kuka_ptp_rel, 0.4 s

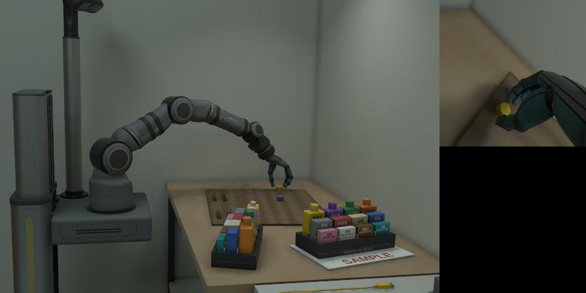R joints -25 53 -5 60 -23 37 45, 655 202 34, 0 0 -100, 99 -12 0, 30, tips 13 17 105, 18 60 105, 3 61 105. Torso joints 517. Base. Camera 70 -1605 470, 19 97 -16, 98 -19 2

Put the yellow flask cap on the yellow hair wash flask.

PTP_REL {A1 -0.20, A2 0.62, A3 -0.38, A4 0.60, A5 -0.20, A6 -1.15, A7 0.63}
GRIP(30.7)
